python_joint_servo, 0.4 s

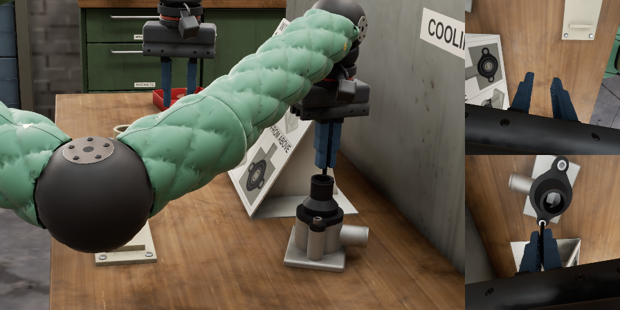R joints 81 54 -70 99 86 -103 -51, 805 -354 136, 0 0 -100, -100 -9 0, 6. L joints 101 8 -87 103 -78 92 -10, 599 -220 202, 0 0 -100, -96 26 0, 26. Torso joints 586. Base. Camera 367 -1386 543, 25 90 -34, 97 -26 4
right.servo_j([1.406, 0.939, -1.219, 1.727, 1.494, -1.796, -0.896])
right.gripper.move(0.006)
left.servo_j([1.770, 0.146, -1.521, 1.806, -1.366, 1.599, -0.171])
left.gripper.move(0.026)
torso.move(0.586)
base.move(0.000, 0.000, 0.000)

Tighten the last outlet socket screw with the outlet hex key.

right.servo_j([1.388, 0.936, -1.196, 1.724, 1.488, -1.802, -0.001])
right.gripper.move(0.000)
left.servo_j([1.771, 0.146, -1.520, 1.805, -1.365, 1.600, -0.171])
torso.move(0.585)
